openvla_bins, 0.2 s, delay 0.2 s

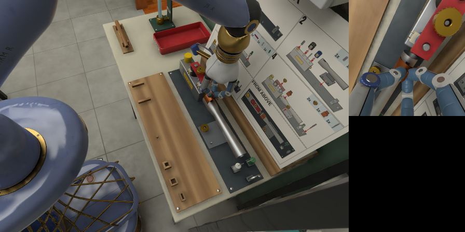R 119 -71 631, -6 51 86, 92 -30 24, 1, tips 0 -9 147, 6 5 145, -6 5 145. Base. Camera 593, 2 -50 -87

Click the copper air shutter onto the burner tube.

128 129 131 128 128 128 4 128 129 127 129 128 128 128 128 128 128 128 128
